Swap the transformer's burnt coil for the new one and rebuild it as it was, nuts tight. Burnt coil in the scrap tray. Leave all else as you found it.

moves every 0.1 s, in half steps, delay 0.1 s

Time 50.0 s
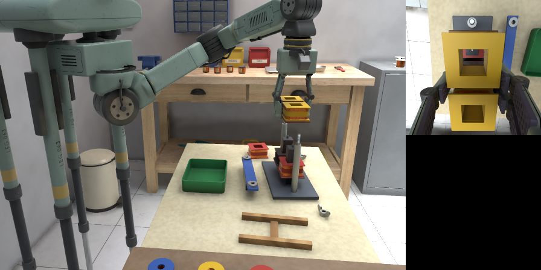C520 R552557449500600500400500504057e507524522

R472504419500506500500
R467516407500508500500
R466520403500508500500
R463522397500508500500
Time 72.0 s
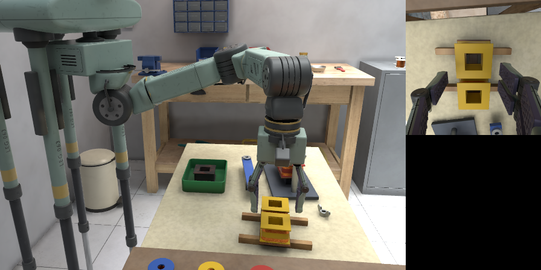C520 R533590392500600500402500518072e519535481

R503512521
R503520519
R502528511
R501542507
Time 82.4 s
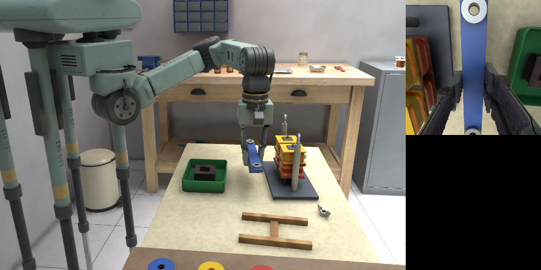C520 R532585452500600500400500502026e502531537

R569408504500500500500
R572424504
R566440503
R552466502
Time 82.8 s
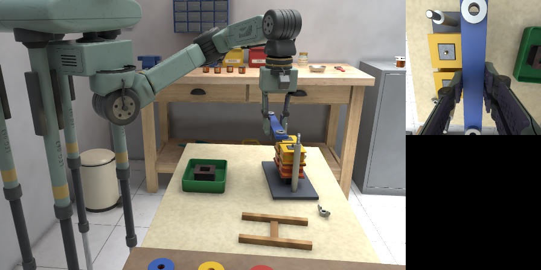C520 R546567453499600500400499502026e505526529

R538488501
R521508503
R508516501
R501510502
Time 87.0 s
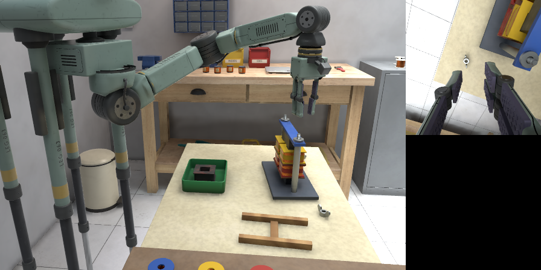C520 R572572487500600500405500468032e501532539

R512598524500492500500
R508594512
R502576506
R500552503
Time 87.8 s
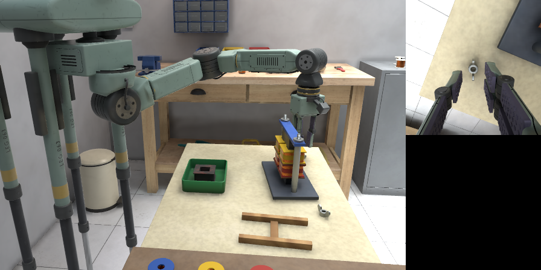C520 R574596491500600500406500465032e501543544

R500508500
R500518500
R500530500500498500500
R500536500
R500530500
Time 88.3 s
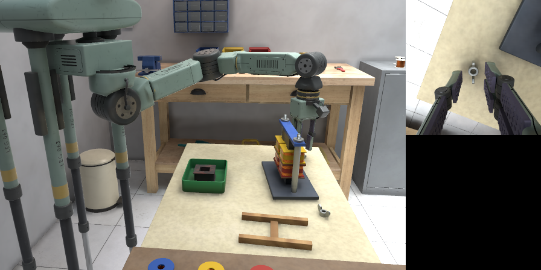C520 R574601491500600500407500464032e502546545

R500518500500500500477
R500510500
R500506500
hold
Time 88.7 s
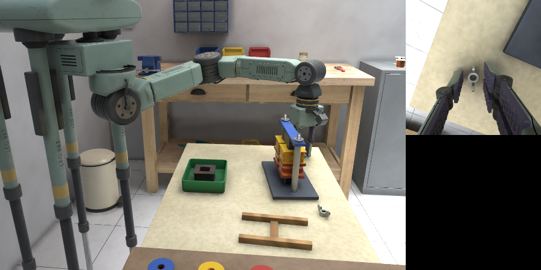C520 R574605491500600500407500464022e502547545

hold
hold
hold
hold
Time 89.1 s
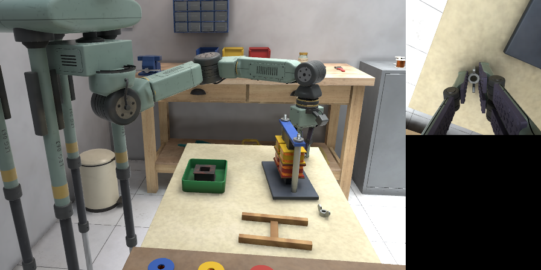C520 R574605491500600500407500464015e502547545

R500486500
R499466498
R497438497
R496414495
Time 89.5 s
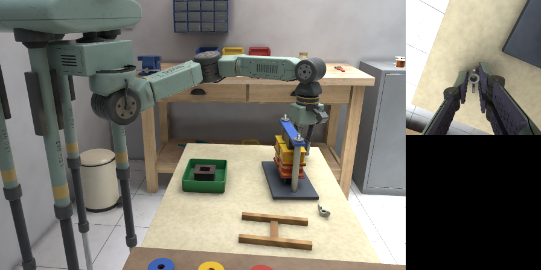C520 R573600491500600500407500464015e501544545

R491400492
R485398486
R479396479
R468402469500498500500
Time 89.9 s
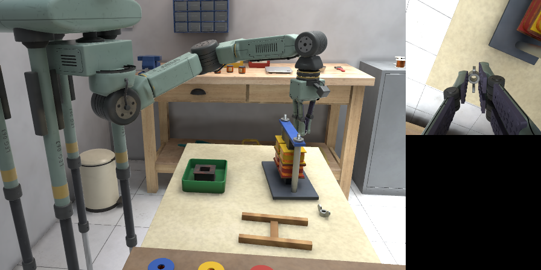C520 R571578488500600500407500464015e500533541

R453420458
R444440451
R443460449501498502500
R448478452e489472494
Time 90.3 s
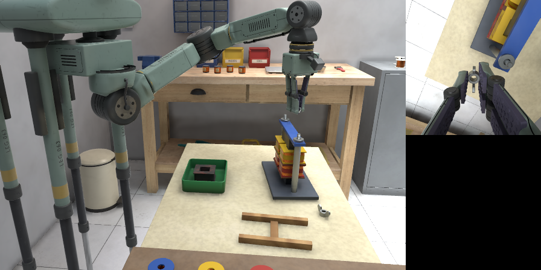C520 R561562479501600500407501463015e497524539

R464498468
R481510484
R496512495
hold
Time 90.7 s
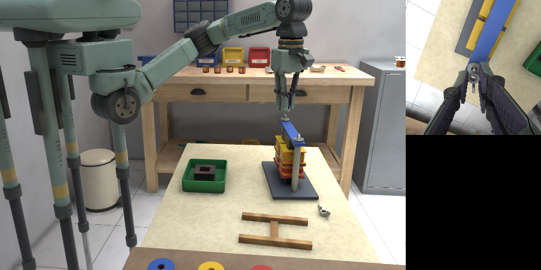C520 R554562473500600501407500463015e496523539

R500500500
hold
R500500500
R500504500
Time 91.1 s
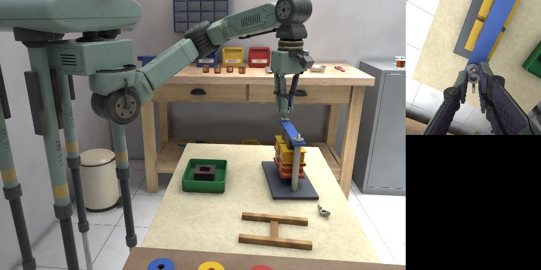C520 R554562473500600500407500463015e496523539

R500506500
R500508500
R500512500
R500512500
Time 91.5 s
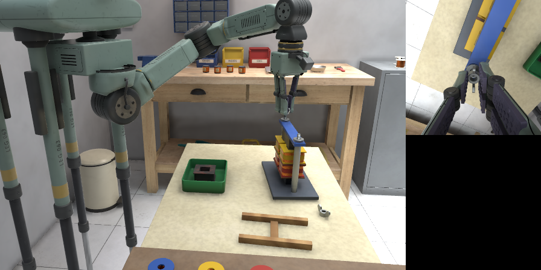C520 R554564473500600501407500463015e496523539

R500512500
hold
R500502500
hold
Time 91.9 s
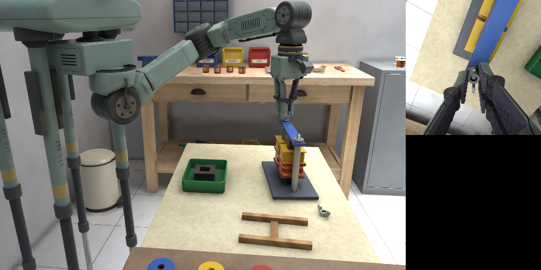C520 R554565473500600500407500463015e497524540

hold
R500502500500544500500
R500502500500590500500
R500502500500610500500
R500502500500604500505
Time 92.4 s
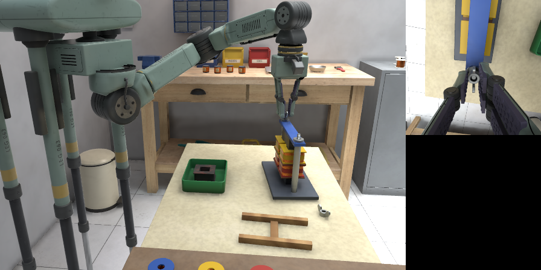C520 R554566473500600501401500515015e499529540

R500500500498564501500
R498500501500524500533
R498496501500504500500
R499494498
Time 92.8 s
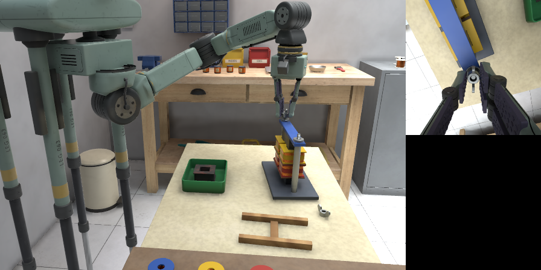C520 R554565473500600500409500542025e500531540

hold
R500498500
hold
hold
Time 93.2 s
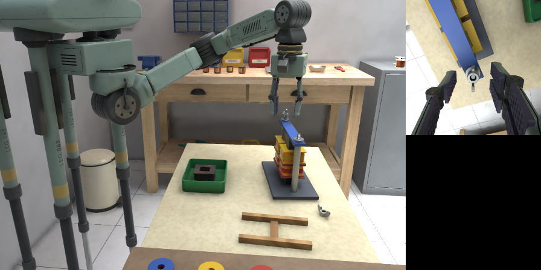C520 R554565473500600500409500542048e500531540

R475502487
R450502479500498500500
R444500493
R452500515500498500500
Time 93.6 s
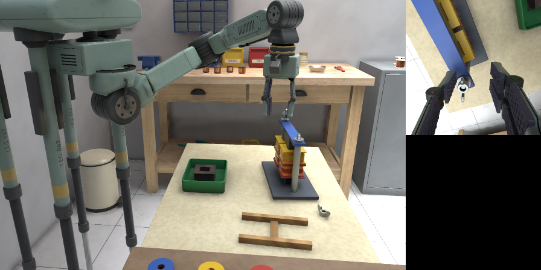C520 R546565471501600500409500541048e498531543

R469500535498498501500
R489500549
R515500548500496503500
R535502541501496502500
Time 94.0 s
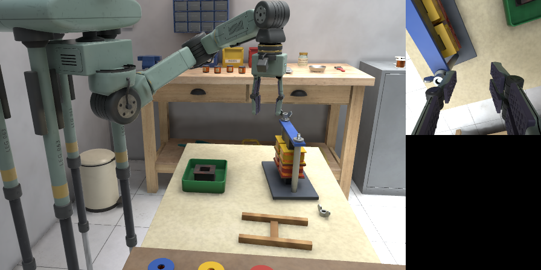C520 R543565479500600500408500540048e493532549

R547502515
R548500488502498499500
R531500463502496499500
R512500450
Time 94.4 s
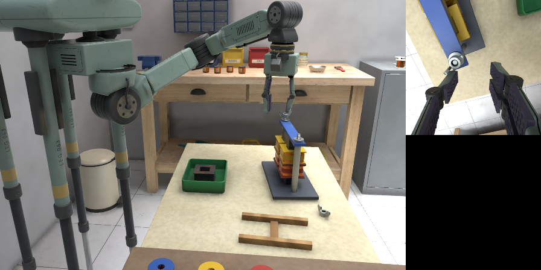C520 R552565478499600500408499538047e497532544

R485500449
R465500459499498498500
R453500482
R453500509
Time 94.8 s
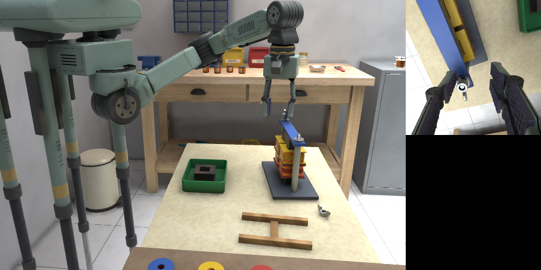C520 R546565470501600500407500536048e498531542

R466500534498498501500
R485500550
R512500550501498502500
R534502539501498502500
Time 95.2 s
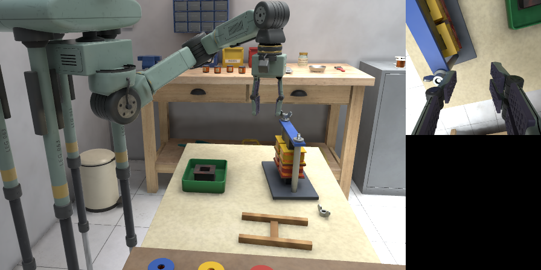C520 R543565479501600500407501536048e493532549

R546502516501496502500
R546500489
R534500466502498499500
R515500450
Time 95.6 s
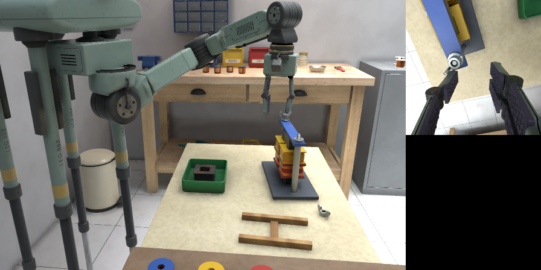C520 R551565478499600500406499534047e497532544

R488500450499498498500
R468500457499498498500
R455500481500498500500
R451500508500498500500
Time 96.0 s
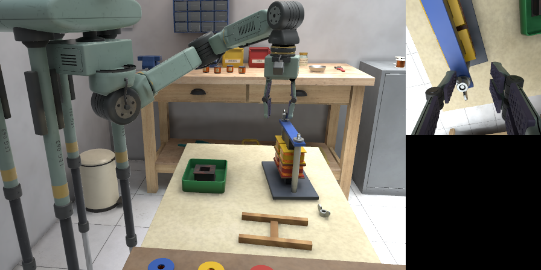C520 R546566470500600501405500532048e499531542

R464500531
R482500547498498501500
R511502549498496501500
R532502543
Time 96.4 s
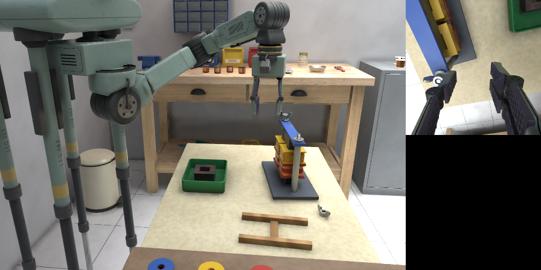C520 R542566478500600500405501531048e493532549

R544500520501498502500
R547500493
R536500466502496499500
R518502450
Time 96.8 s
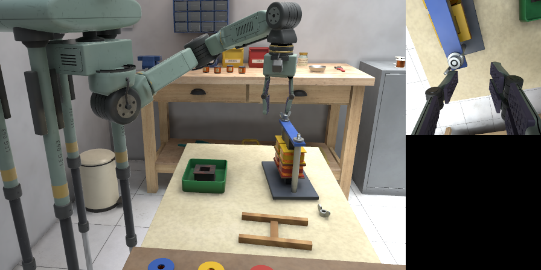C520 R551566478499600500404499529047e497532545

R490500448
R468500457499498498500
R455500478
R453500507500498500500
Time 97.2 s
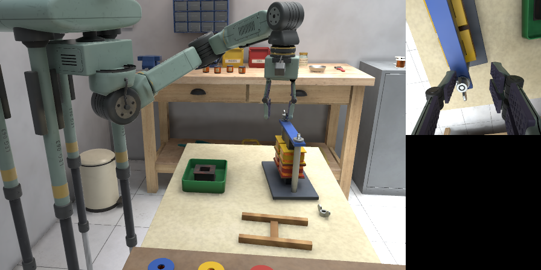C520 R546566470501600500404500527048e499531542

R464500531e468496533
R482500547498498501500
R506500550
R528500545501496502500
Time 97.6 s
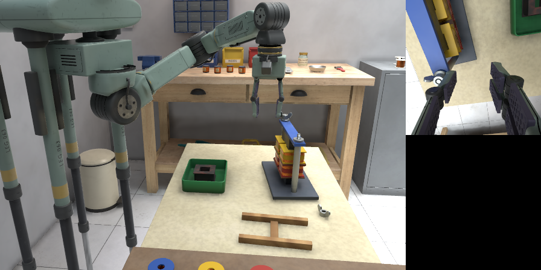C520 R542566478500600499404501527048e492531549

R545500522
R549502495
R536502469500498500500
R522500455
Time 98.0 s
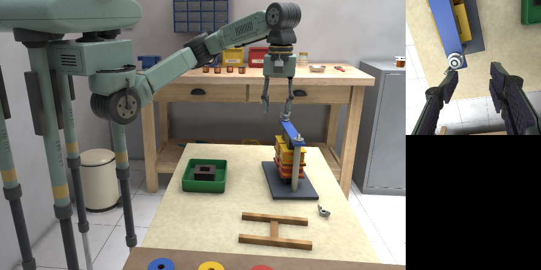C520 R551566478499600500403499525047e497532545

R508500467500498497500
hold
R500500497
hold
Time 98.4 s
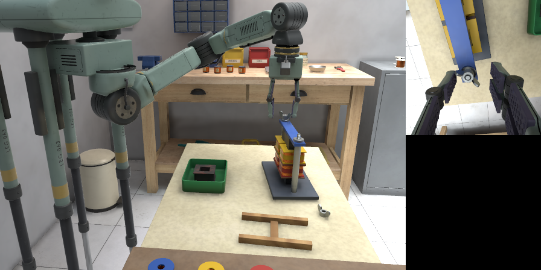C520 R552566474500600500403500524048e499531542

R502500499500498500492
R506502498500486500500
R510504496500468500487
R509504498498446501500
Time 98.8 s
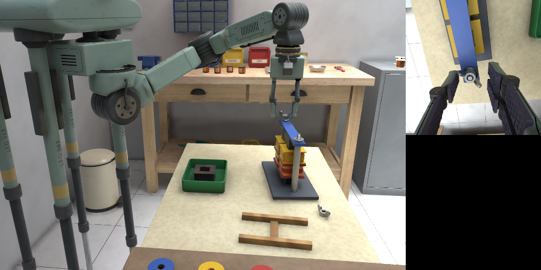C520 R553566473500600500401500512034e499530541

R504502499500430500500
R501500502500422500500
R498500501500422500477
R500498500500422500500
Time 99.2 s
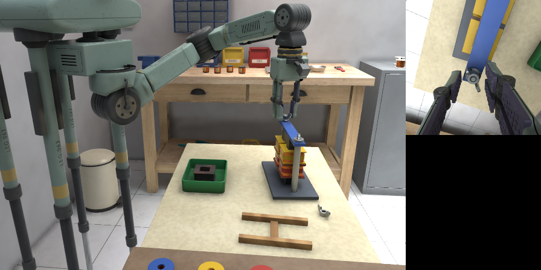C520 R554567473500600500409500459031e497526540

R500500500500426500500e500500500
R500500500500454500500
R500502500500492500500
R499502498500542500500
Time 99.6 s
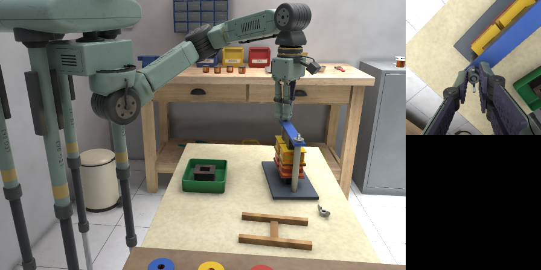C520 R554567473500600500427500431015e497525540

R500502500500584500494
R499502498500602500500e513524502
R499502498500608500500
R500502500500610503500
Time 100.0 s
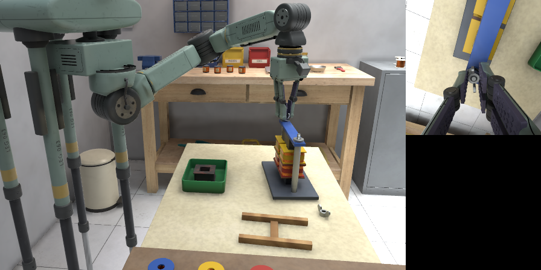C520 R554567473501600500400501493015e499530541

R500502500500600503500
R500502500500562500500
R500502500500524500500
hold
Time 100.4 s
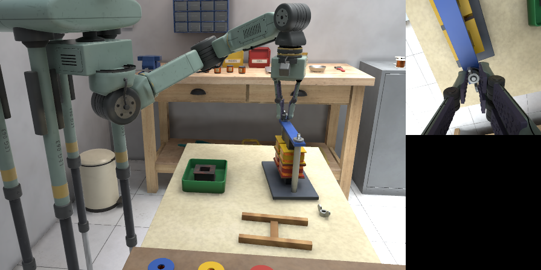C520 R554567473501600500408501538015e501534541

R500502500
R500502500498504501519
hold
hold
hold
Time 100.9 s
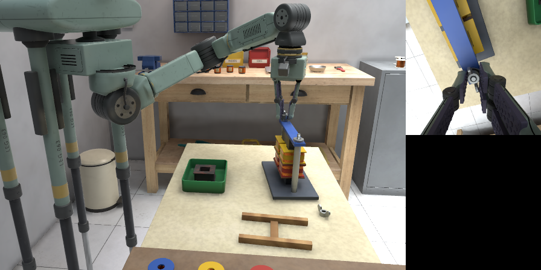C520 R554567473500600500408500539023e501535541

hold
hold
R500498500
R500484500
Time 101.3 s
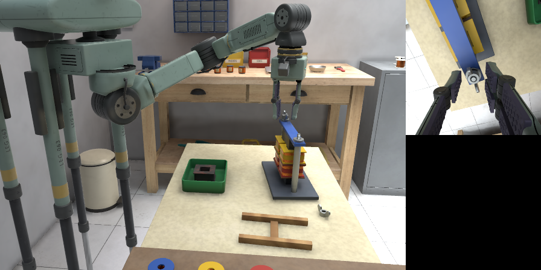C520 R554567473500600500408500540034e501535541

R500466500
R500448497500498500500
R501440492500496500500
R503452476502492499500
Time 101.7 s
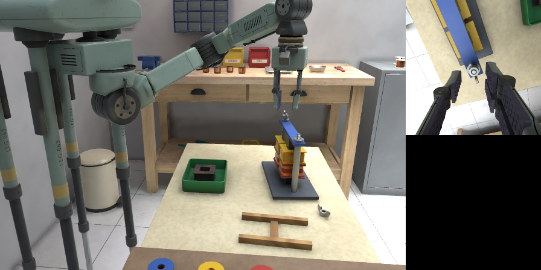C520 R554557472500600499408500539034e501530538

R507474457503486500497
R512500431501476502497
R515516413500468500500
R517522401499464498500
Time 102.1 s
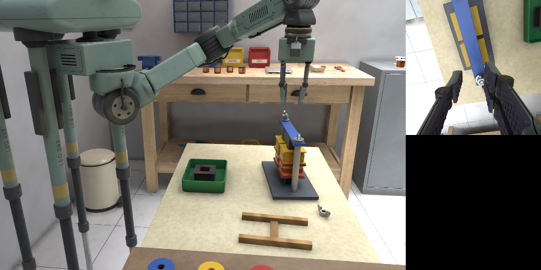C520 R556555458499600500403499522031e506526526

R517524398499464498500
R519526391499462498500
R518526389499460498500
R516524393499462498500
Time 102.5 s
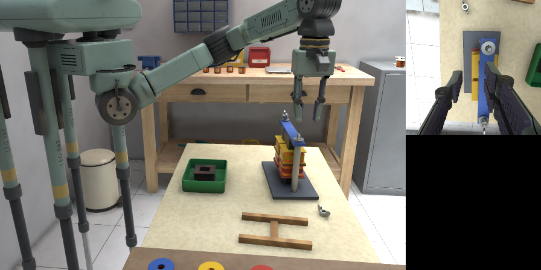C520 R560560436499600500400499494031e513525508

R517526401499464498500
R516538417499470498500
R512554431502476499500
R509576450499482498500
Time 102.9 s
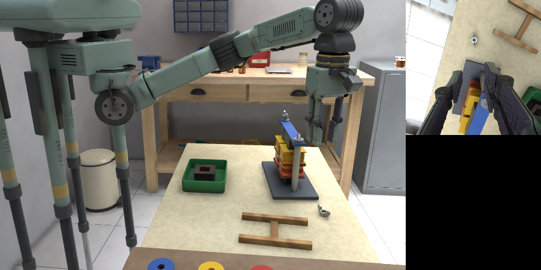C520 R563568417499600501404500472031e517528491

R505596464499486498500
R506604479499492498500
R502598487
R502576496500498500500
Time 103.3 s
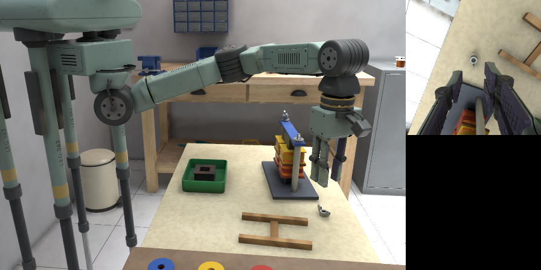C520 R564590411500600500406500465031e520538489

R500548500
R500520500
hold
R500500500
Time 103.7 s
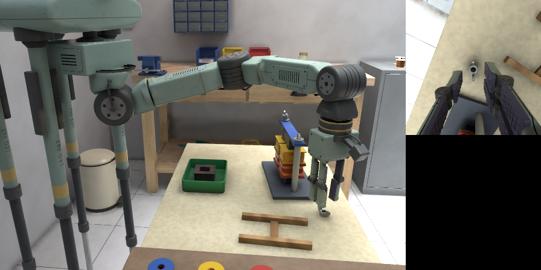C520 R564596411500600500406500465031e521541490

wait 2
R501508502
R500518500499498498500
R498530501
R498536501500496500500
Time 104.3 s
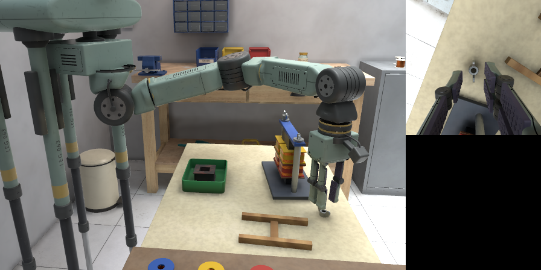C520 R564599411500600500407500464031e521542491

R500532500
R502520499500500500477
R500510500500500500500
hold
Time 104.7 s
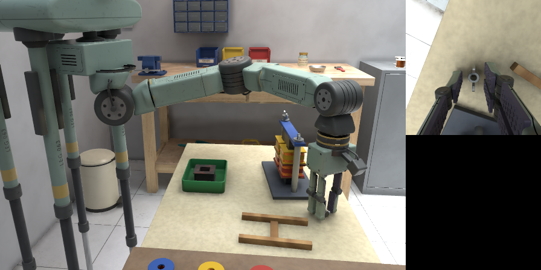C520 R564604411500600500407500463028e522545491

hold
hold
hold
R500486500
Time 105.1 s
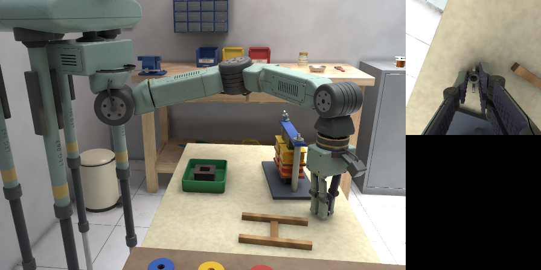C520 R564605411500600500407500462015e522545491

R498466501
R497436503
R497410505
R493396514
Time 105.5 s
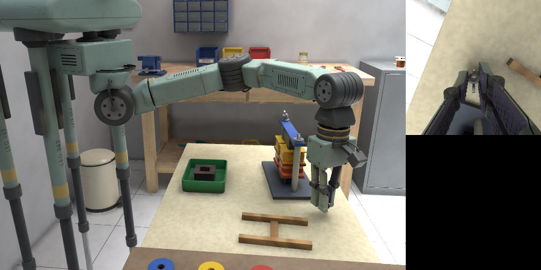C520 R564595412500600500407500462015e520539491

R489394520
R483398533
R478404545
R470414557
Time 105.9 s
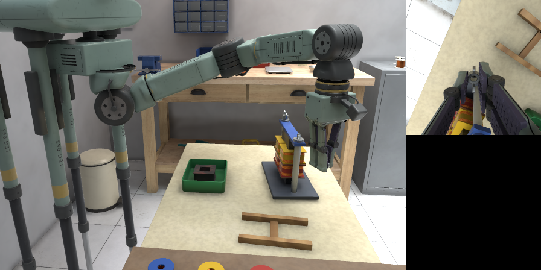C520 R561572417501600500407500462015e516528496

R467432566
R469460559
R475484548
R485508529
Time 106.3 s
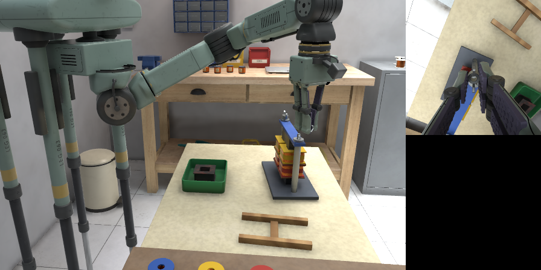C520 R554560430501600500407501462015e511522508

R493520514
R498518504
hold
hold
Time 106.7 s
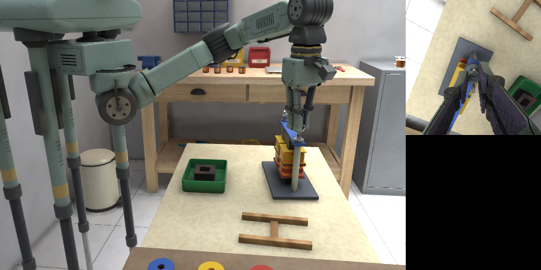C520 R553563433500600500407500462015e511523510

hold
R502502499
R503506500
R501510502
R500510500
